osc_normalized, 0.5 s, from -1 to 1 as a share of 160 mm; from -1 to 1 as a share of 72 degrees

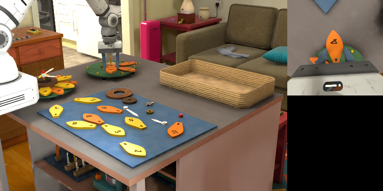R 620 -3 71, 0 0 -100, -73 69 0, 51. Base. Camera -588 -1378 625, 67 65 -36, 69 -73 -2

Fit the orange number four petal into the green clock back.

[0.137, 0.216, -0.068, -0.002, -0.002, -0.023, 0.26, 0.000, 0.000, 0.000]
